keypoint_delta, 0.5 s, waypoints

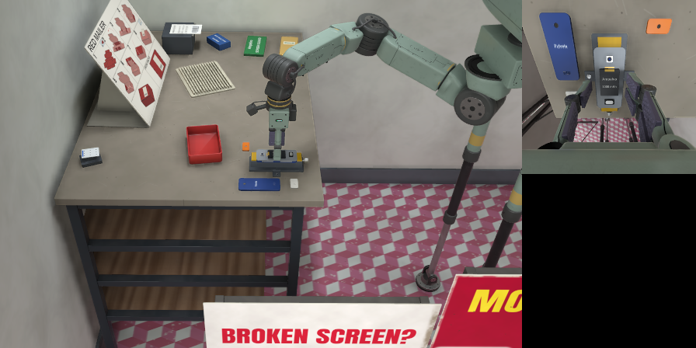R 59 969 1267, 0 100 0, 0 0 100, 56. Base. Camera 1034, 1 64 76, 100 -1 0

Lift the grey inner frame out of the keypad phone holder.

R499513500500501500500501500
